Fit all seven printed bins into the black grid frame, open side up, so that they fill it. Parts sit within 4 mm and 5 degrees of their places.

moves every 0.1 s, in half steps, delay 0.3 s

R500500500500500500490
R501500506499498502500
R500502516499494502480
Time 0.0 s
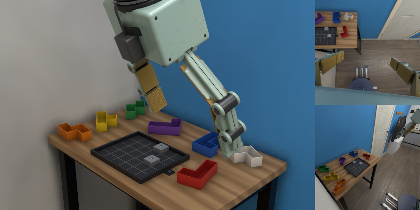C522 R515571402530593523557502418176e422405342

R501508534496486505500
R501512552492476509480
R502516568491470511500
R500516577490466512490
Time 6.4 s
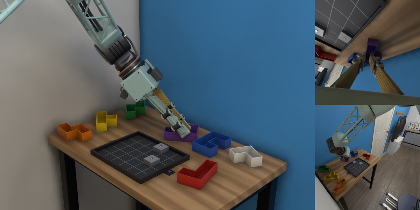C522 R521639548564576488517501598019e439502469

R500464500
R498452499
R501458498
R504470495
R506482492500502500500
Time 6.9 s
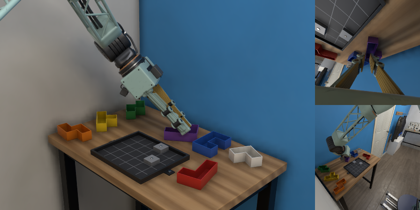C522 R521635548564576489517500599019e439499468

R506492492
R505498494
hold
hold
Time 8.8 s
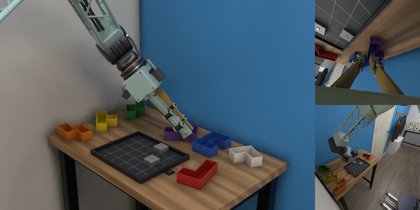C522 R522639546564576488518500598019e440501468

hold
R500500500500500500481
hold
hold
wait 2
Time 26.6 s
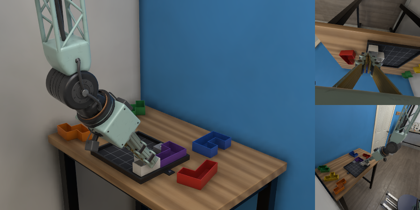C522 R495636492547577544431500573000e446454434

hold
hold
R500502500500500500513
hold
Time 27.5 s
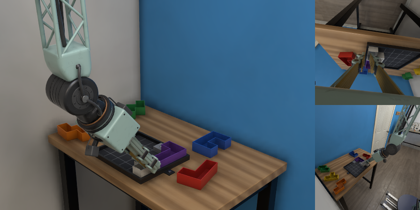C522 R495638492547576544431500572019e447457436

R499460502
R492450509499496502500
R486454524497492503500
R472460547495486506500
R458466571492478509500
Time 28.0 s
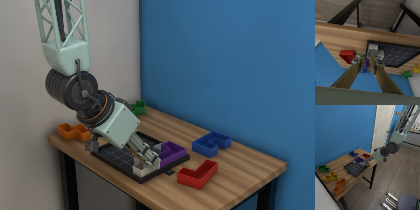C522 R495634492547576544431500573019e446453433

R449476585490472510500
R447480591490470510500
R445484594490470510500
R446490593490468510500
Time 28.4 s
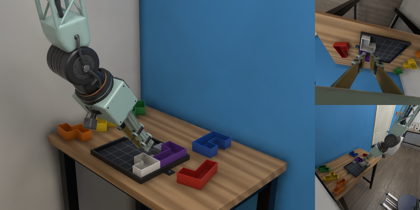C522 R489625502539580546424500565019e440446428

R452494585491470508500
R459496577491474505500
R452496582492474504500
R442498594490470502500
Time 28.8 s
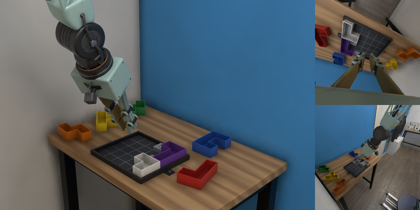C522 R477622522523586545411500546019e436446430

R437504601489466504500
R439512598489466504500
R442516597489468504500
R443520593490468502500
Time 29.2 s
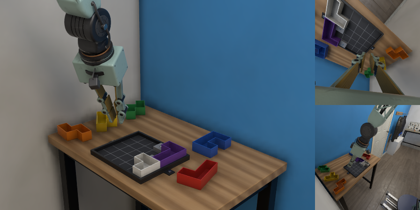C522 R468622539512591541404500527019e434452437

R449520582493470502500
R459518567496476502500
R471514549499482502500
R483510527502490501500
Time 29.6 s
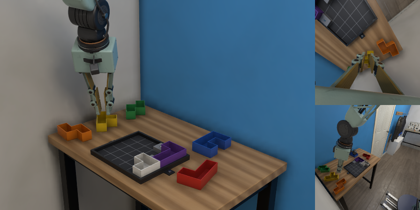C522 R455625560501595531400500503019e430465450

R492506514
R496502505504498501500
hold
R501500498
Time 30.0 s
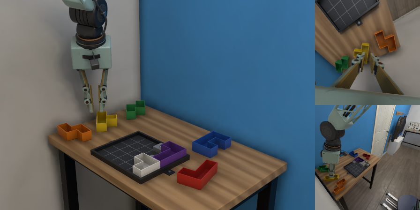C522 R449628571497596526401500489019e428475457

hold
hold
hold
R500508500
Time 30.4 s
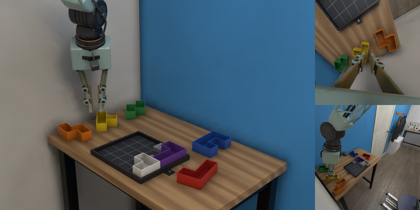C522 R448628571497596528401500488019e428475457

R500518500
R500532500
R501538498
R500538500
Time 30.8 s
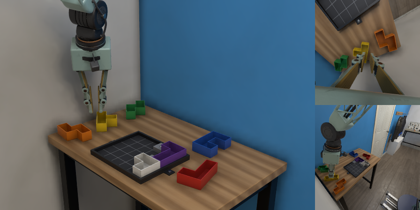C522 R448629571497596528401500489019e429475457

R500532500
R500522500
R500512500
hold
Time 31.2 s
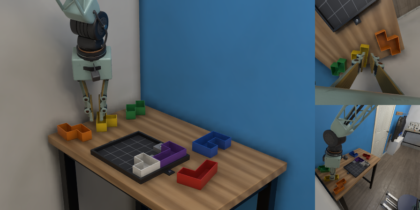C522 R448637571496596528401500489019e429479460

hold
hold
R500500500498500499481
hold
R500500500500500500500
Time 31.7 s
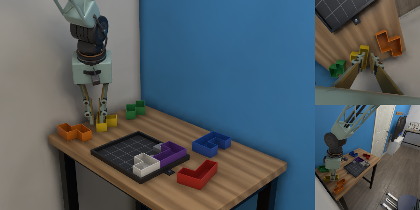C522 R448639571497596528401500489019e429481461

hold
R500500500
hold
R500492500
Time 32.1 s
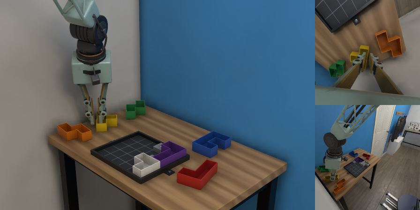C522 R448639571497596527401500489008e429481461

R500478500
R500462500
R500448500
R501446498500498500500
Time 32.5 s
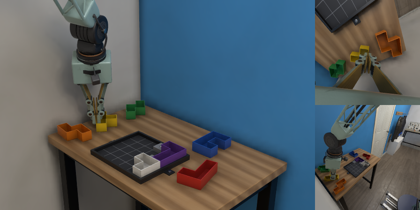C522 R448639571497596528401500489001e429481461

R502454494499494502500
R507472488499486502500
R513484477500476500500
R518488471500470500500
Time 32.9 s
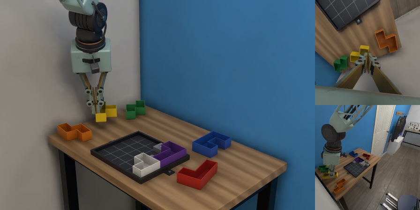C522 R449628571497596528401500488001e428475457

R521494468499466502500
R522496469499464502500
R522496469499464502500
R522496469499464502500
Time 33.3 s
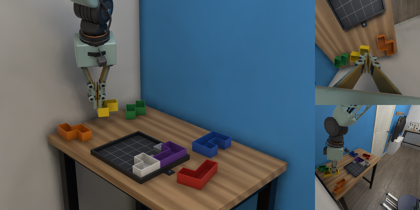C522 R451624567493596527404501472001e432471454

R522496469499464502500
R524496470497464500500
R523496472500464500500
R524498473500464500500
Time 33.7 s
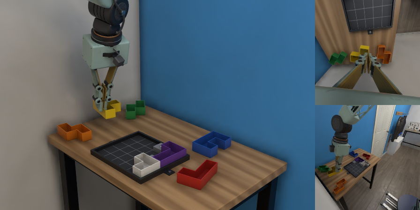C522 R456623560485596524416500446001e438470451

R524498473500464500500
R523500475497464500500
R523502475497464500500
R524500476500464500500
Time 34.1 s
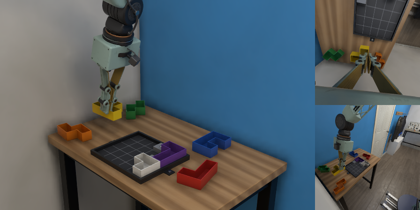C522 R461622553479596519434501425001e444470449

R523502478500464500500
R523502478500464500500
R523502480497464500500
R522502479497464500500
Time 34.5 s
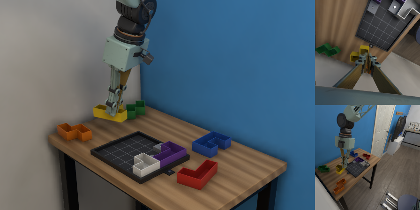C522 R466622548475596512457500410001e449473449

R521506481500464500500
R522506479500464500500
R522502482500464500500
R521504484498464499500
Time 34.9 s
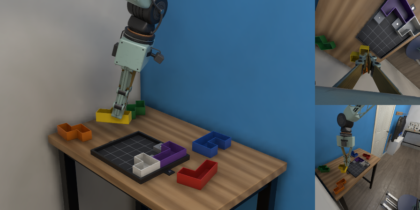C522 R471622543472596504484500401001e453476450

R521506484498464499500
R520508485498464499500
R520508485500464500500
R520508485500464500500
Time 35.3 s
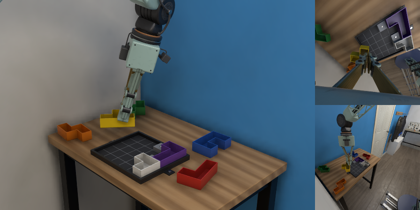C522 R476623539472596497513500401001e456480451

R517508485500464500500
R516508487498464499500
R516508487498464499500
R513508490498468499500
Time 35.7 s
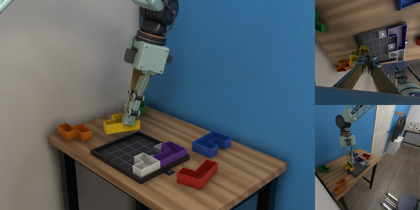C522 R480625535474596489540501408001e458484453

R509504492498476499500
R505504494500484500500
R504502495500490500500
hold
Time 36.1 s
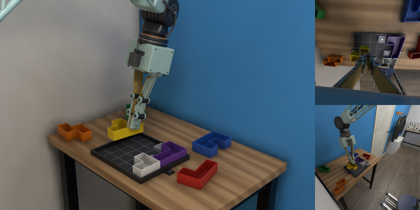C522 R484627532478596482563500422001e458488455

hold
hold
hold
R502504501500500497500
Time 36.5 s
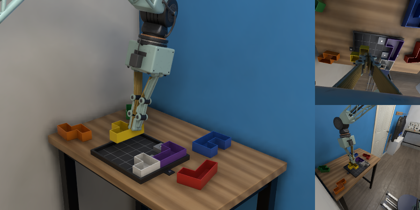C522 R485627531479596480569500428001e458488455

R502510501
R500516500
R498518499
R498520499
R500524500
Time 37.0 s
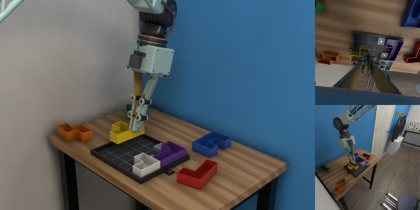C522 R485628532481596480569499428001e457489456

R500524500
R500522500
R500520500
R500518500
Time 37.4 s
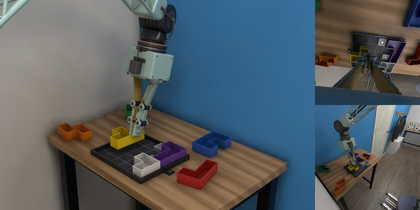C522 R485633531481596480569499428001e458491457

R500512500
R500506500
hold
hold
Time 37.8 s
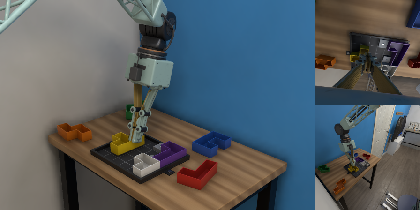C522 R485638531480596480569499428001e458494458

R500502500500500500513
hold
hold
hold
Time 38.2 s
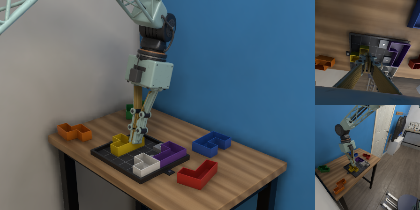C522 R485638531481596480569499428001e458494458

hold
hold
R500480500
R499460502
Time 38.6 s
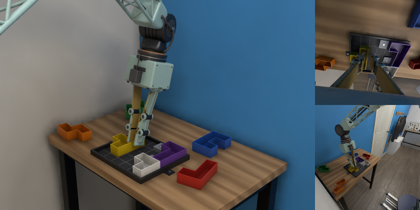C522 R485639531481596480569499428019e458494458

R496450502500504500500
R489456504497508500500
R478464508495516503500
R467476515495526506500
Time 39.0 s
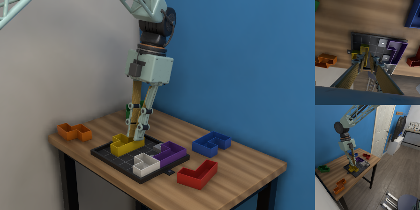C522 R484633531481596481569499427019e458492457

R462488516495532509500
R457490515495534509500
R458492517495534509500
R458492517497536510500
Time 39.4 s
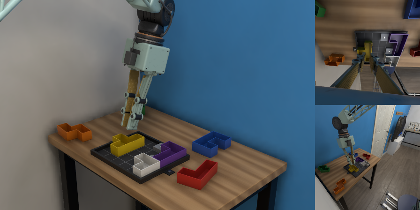C522 R479626534475595481557499418019e456488456

R459494516500536510500
R457494515500536510500
R456494516500534510500
R457496515500534510500
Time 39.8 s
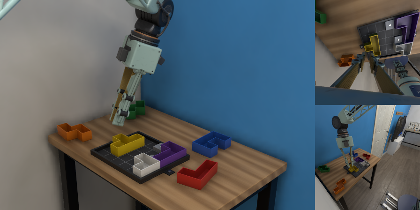C522 R470624538466593486533498406019e456488456

R456496513501536511500
R457498515501536511500
R459500513502534510500
R456500513502534510500
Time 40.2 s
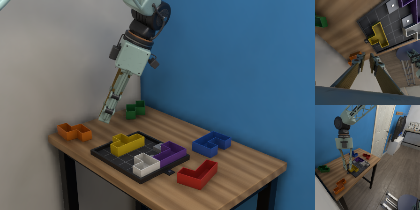C522 R460623541457590496507499400019e454484454

R456500513502536510500
R457504515504536508500
R456504513505534509500
R456504513505534509500
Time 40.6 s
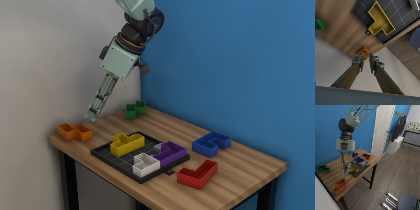C522 R450623544452587509480499402019e453479452

R456508513504536508500
R454506512505534507500
R454508512505534507500
R456508513506534505500
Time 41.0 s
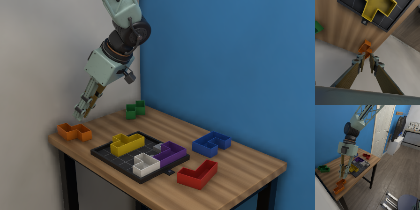C522 R440624548451584524455499411019e449473449

R457508512508532506500
R458510510506530505500
R468508508505524504500
R477504507503518503500
